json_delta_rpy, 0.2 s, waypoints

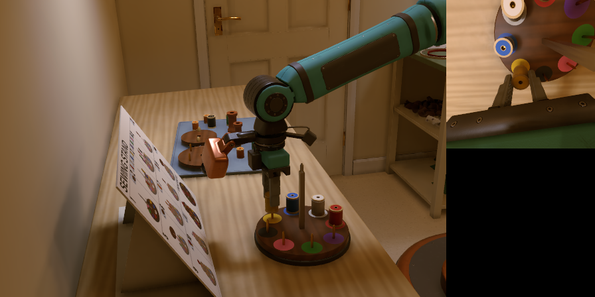R 694 -154 79, 0 1 -100, 26 97 1, 29. Camera 1229 633 601, -44 -81 -39, -87 50 -6

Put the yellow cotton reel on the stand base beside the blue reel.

{"arm": {"position": {"x": -0.4, "y": -0.3, "z": -18.4}, "grip": 0.21}}
